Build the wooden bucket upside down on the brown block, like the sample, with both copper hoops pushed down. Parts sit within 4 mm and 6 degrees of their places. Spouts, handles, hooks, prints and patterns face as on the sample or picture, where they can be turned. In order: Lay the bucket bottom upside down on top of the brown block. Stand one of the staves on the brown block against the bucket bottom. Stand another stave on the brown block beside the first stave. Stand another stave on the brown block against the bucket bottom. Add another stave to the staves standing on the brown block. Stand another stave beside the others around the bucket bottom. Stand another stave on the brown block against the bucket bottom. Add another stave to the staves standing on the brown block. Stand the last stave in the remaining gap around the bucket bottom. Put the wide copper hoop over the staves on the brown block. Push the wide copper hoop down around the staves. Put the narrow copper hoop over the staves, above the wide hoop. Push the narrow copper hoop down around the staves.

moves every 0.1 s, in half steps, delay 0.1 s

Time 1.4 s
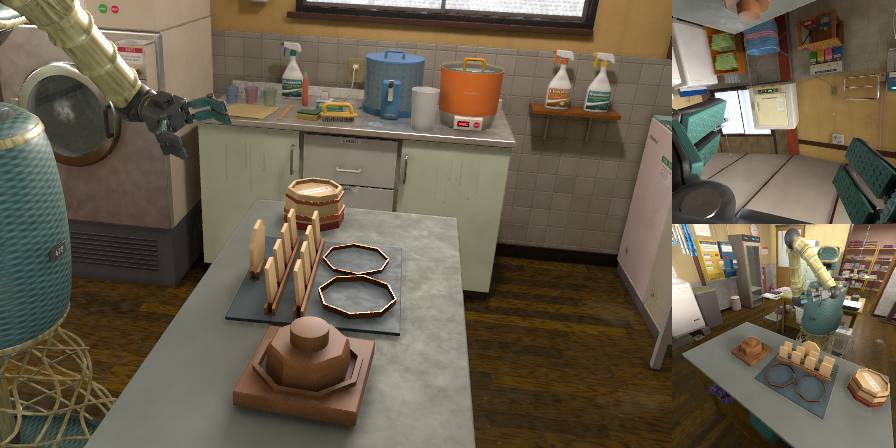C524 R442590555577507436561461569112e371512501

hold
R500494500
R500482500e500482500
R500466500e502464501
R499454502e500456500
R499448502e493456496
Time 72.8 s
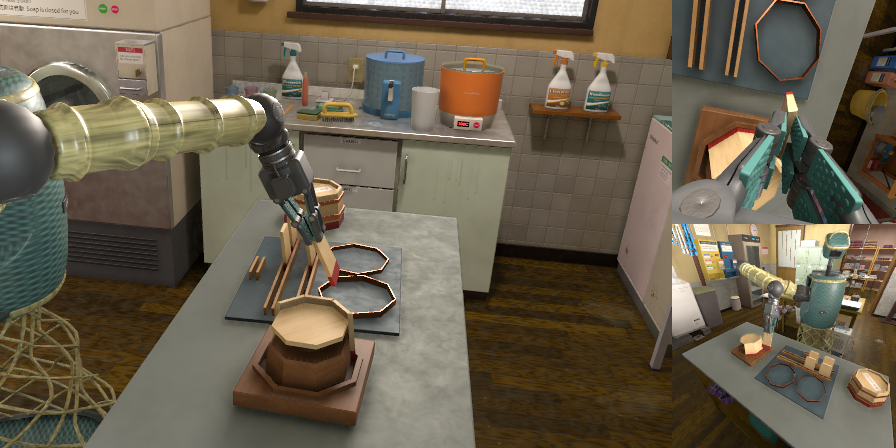C524 R498625518542591500589458484008e410560417

R542470411494504501500e475524472
R540468410495504504500e479520480
R540470410497504512500e489510491
R539474411498504522500e500502500
R536504421499504528500e514500509
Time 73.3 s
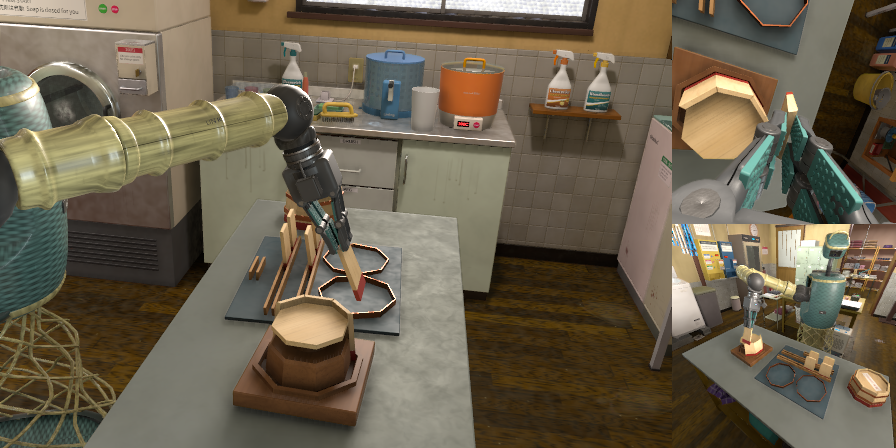C524 R510617490536593496592464482008e403566410

R530538436502504530500e523504512
R520570461504502528500e529508514
R507590481503502525500e532516513
R498584496503502518500
R494566506502500508500
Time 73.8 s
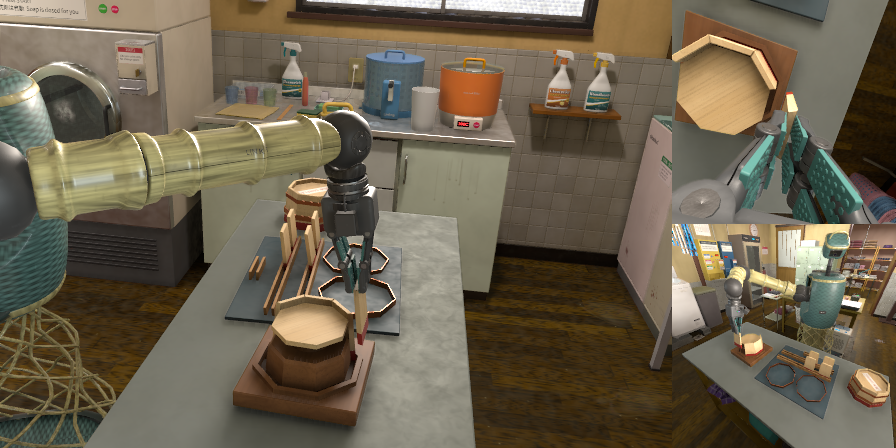C524 R516633478510599498597490479008e410570413

R490540508
R491522506
R495508504
hold
hold
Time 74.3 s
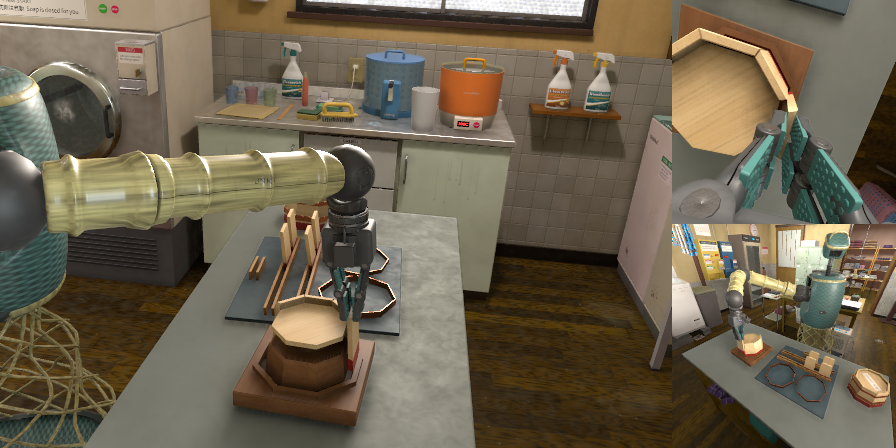C524 R514641479508600498597492479008e411571413

hold
hold
R496504502
R492512505
R492516505
R493516503
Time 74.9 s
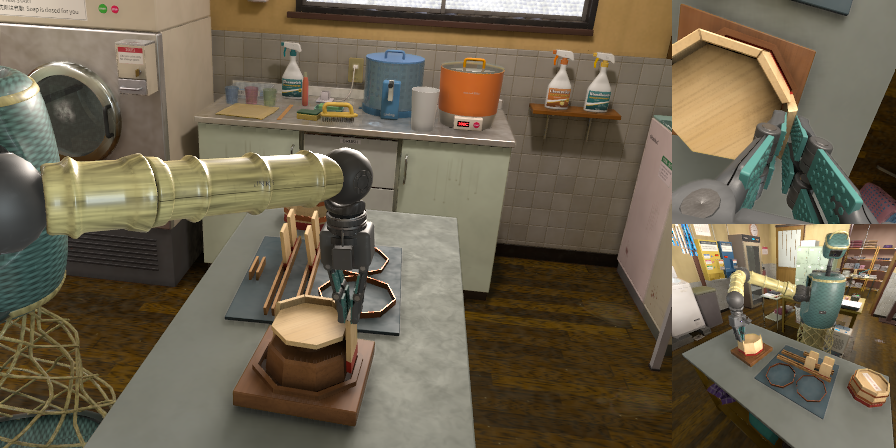C524 R513643479508600498597492479008e410572412

R496516502
R496516502499500497500
R496512502
R496508502499500497500
hold
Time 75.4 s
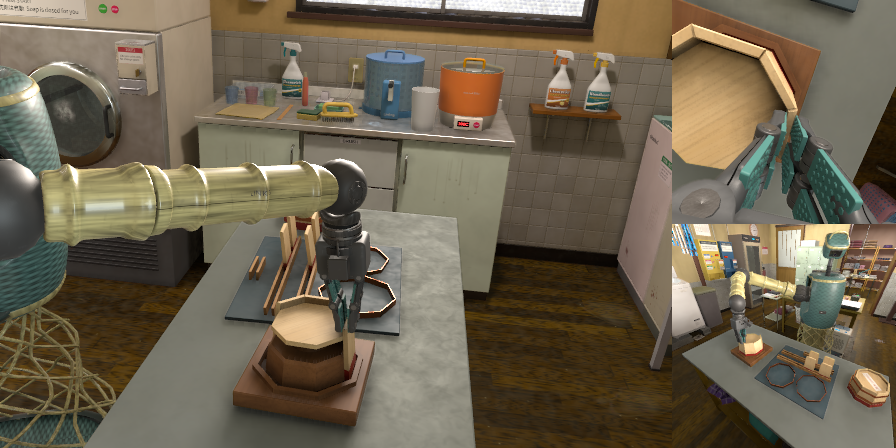C524 R512647479510600498597490479008e410573411

hold
hold
R499502502500500500510
R499500502500500500509
hold
hold
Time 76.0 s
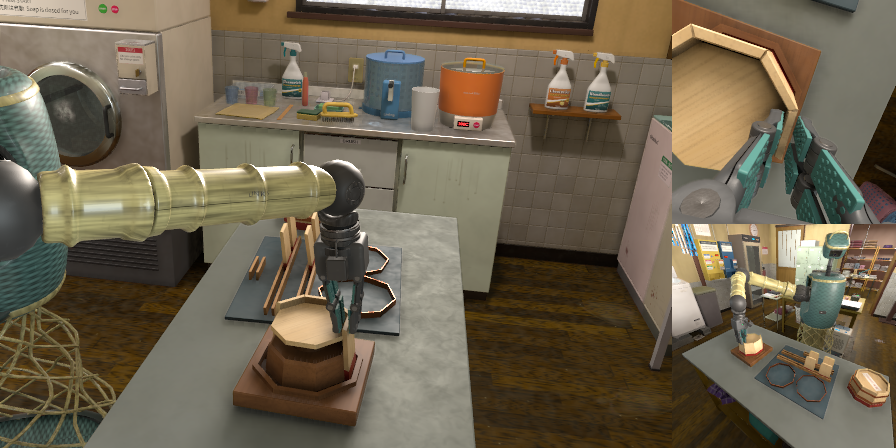C524 R512648479510599498597489479017e410573411

R499494502
R499488502
R497474508500500500507
R494458520498500499500e500488504
R490456543498500492500
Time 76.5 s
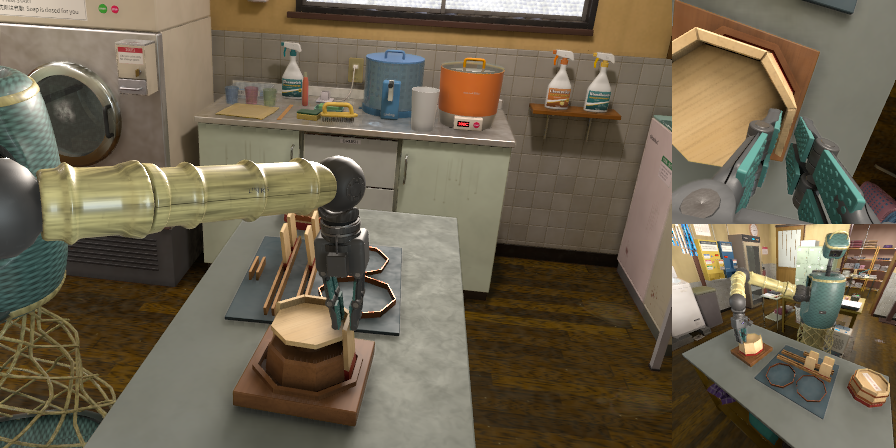C524 R512644481510599498597489479025e410572412

R485468573498500485500
R483480595498498477500
R483492603499496471500e513476520
R483498603500496469500e516482520
R481500602504496472500e522478528
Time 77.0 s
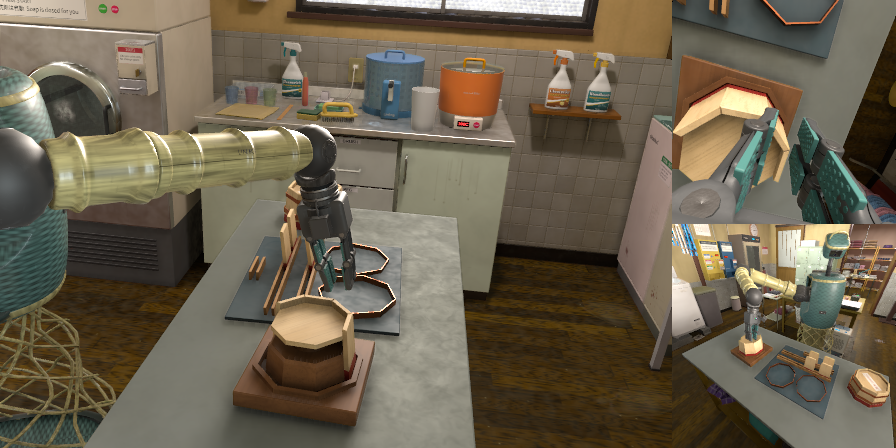C524 R508637500527596496594473480024e411565416

R482500604504496479500e530472535
R482500604506494487500e535468546
R482500604506494494500e540466553
R481500602506496499500e544468561
R481500602506496501500e543468563
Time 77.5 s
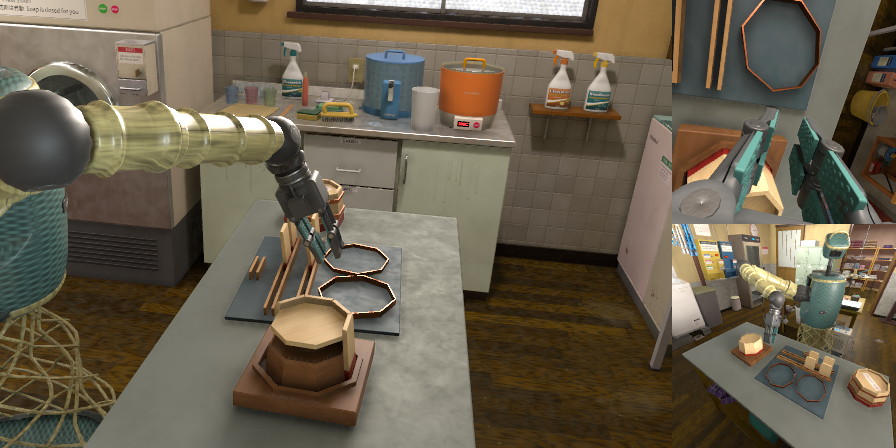C524 R503637528543590500589458483024e420557427

R480502603506494501500e543470567
R480500603505494508500e545470575
R478500602501496517500e549474583
R481500602500496523500e551478591
R481502602497496527500e552482598
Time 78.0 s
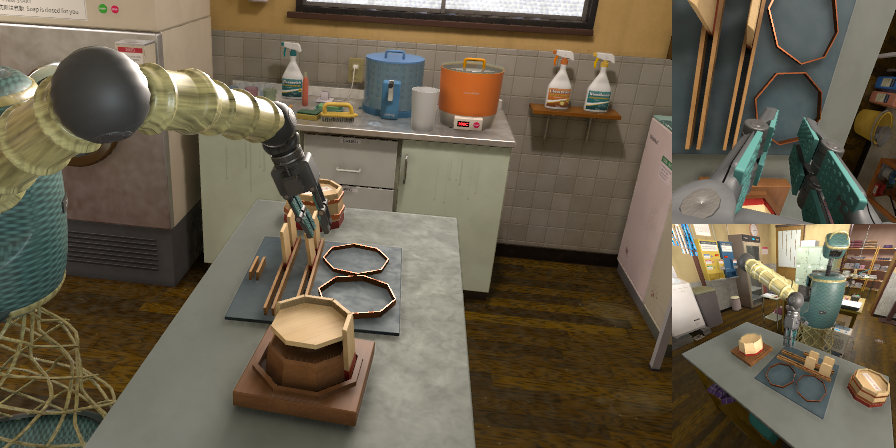C524 R497637559535594504593466485024e436547453

R479504600495496527500e551490603
R479510600492496528500e552498606
R482520585493498522500e543504593
R488532561497498512500e531510567
R493534533500500504500e522514537
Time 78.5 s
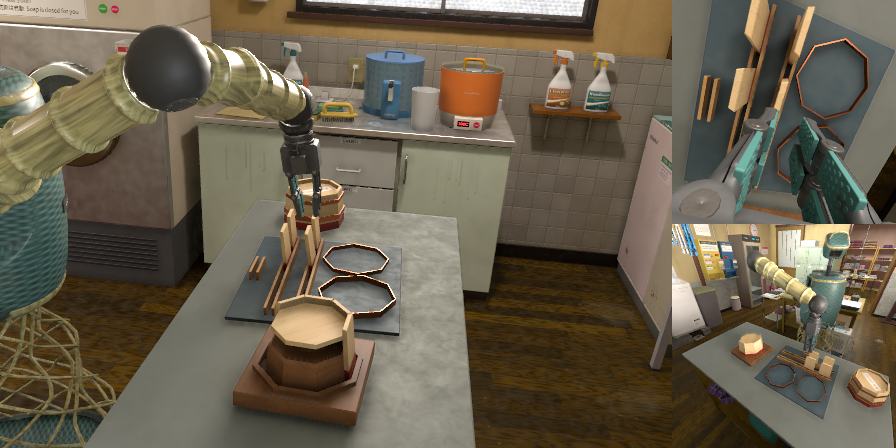C524 R492640583514599499598486489024e446545476

R500526512
R502514501500500500500
hold
hold
R498512499499500497500
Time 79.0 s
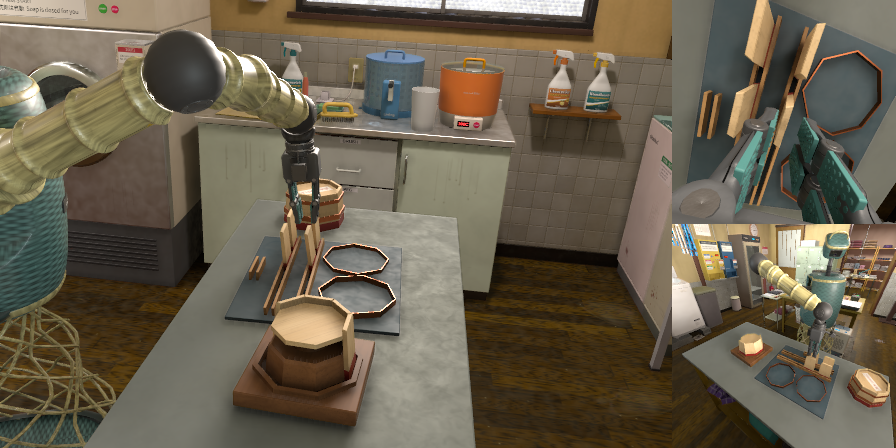C524 R492646588511599499599489490024e449547482

R498522496500502496500
R500530496500502493500
R502530497
R501522498e506510501
R501512498e504510498
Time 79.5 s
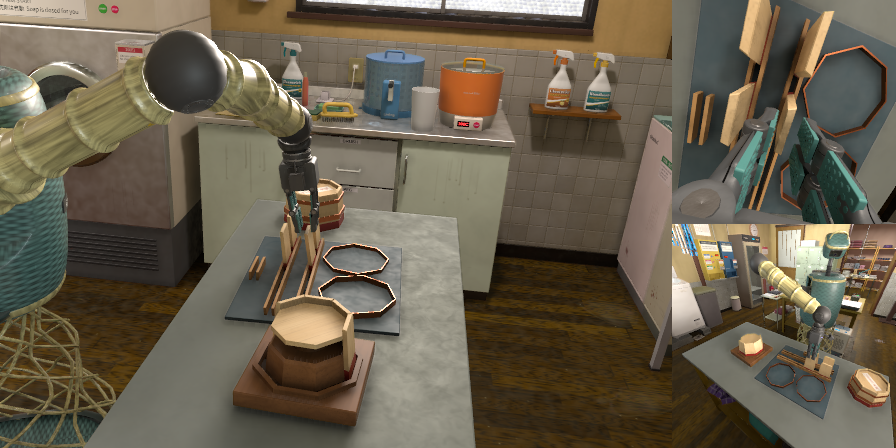C524 R492652587515599498598485489024e450548483

Re501504498
hold
R499498502500500500476
hold
R500500500
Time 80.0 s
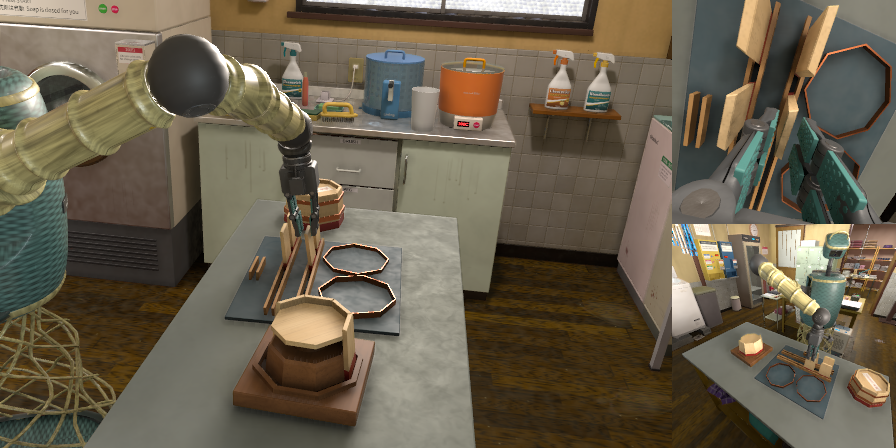C524 R492653587515599498598485489018e450549482

hold
R500494500
R500486500
R500468500499502497500
R497444501e484478488
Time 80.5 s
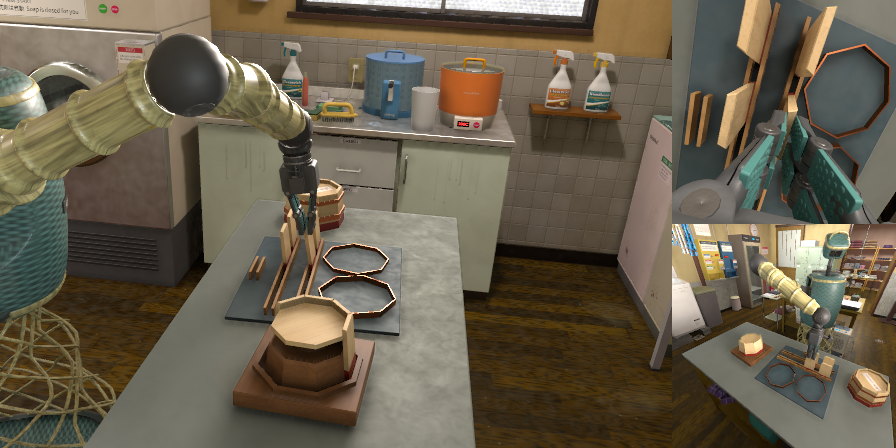C524 R492651586515599498598485488008e449547482

R497420493504502493500e472470473
R500404481508506484500e456458453
R502412456509512478500e447462434
R506438426512518474500e441476409
R514464403513522475500e440492396
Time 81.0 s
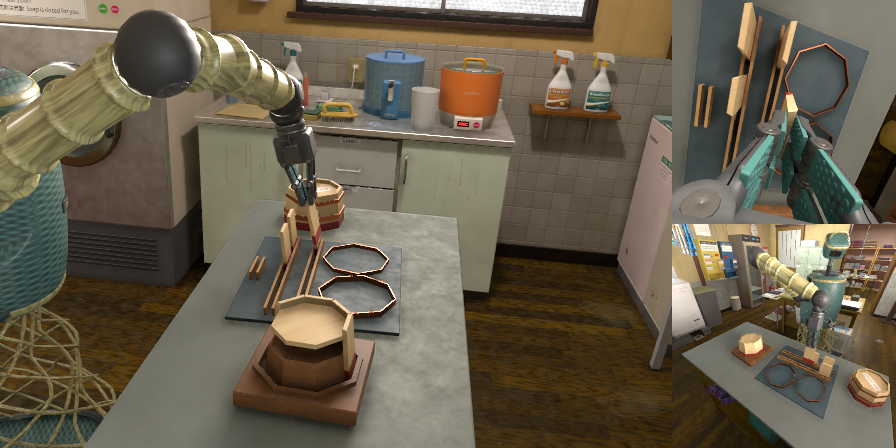C524 R492629579529596503594472480008e437539466

R515478394512522477500e442504397
R513484393506522483500e447514408
R512484394503524492500e451520417
R513484393500524500500e454522424
R513484390501524503500e455524429
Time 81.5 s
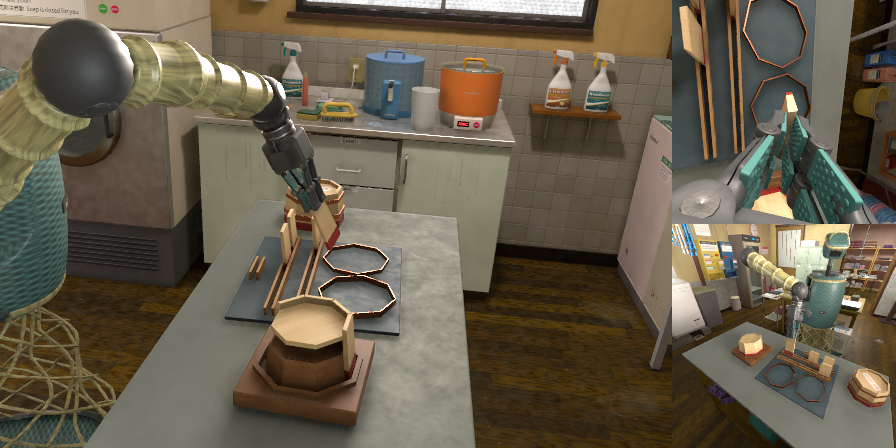C524 R496624553544590503583461460008e425542444

R513484390501524503500e455528432
R513484393501524503500e455532436
R513484393501524503500e456534439
R514484391499524502500e456536442
R513482390501524503500e457538445
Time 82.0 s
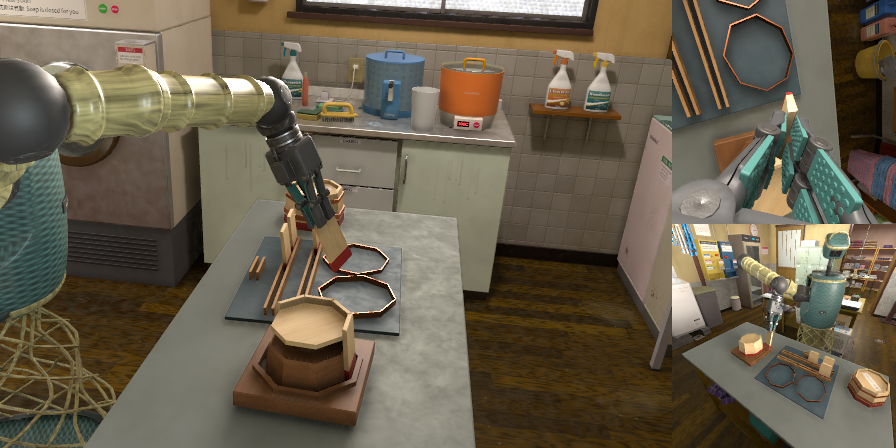C524 R500620520542591495571464440008e410553421

R513484390500524504500e458540447
R513484393501522510500
R512484394503522518500
R512484394503522525500e482522479
R511484396504522531500e491516487
